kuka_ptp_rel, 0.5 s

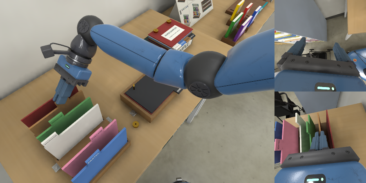R joints 6 34 60 45 -86 99, 674 -124 171, 19 69 -70, 96 -26 0, 5. L joints 17 -20 143 0 -83 128, 405 316 241, 62 19 -76, -40 -76 -51, 94. Torso joints 807. Base. Camera 342 40 611, 25 -54 -81, -90 -44 2

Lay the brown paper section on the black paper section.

R: PTP_REL {A1 -0.01, A2 -0.08, A3 5.19, A4 -0.13, A5 -3.59, A6 3.62}
R: GRIP(0.5)
L: PTP_REL {A1 0.08, A2 -0.07, A3 0.05, A4 0.06, A5 0.04, A6 -0.06}
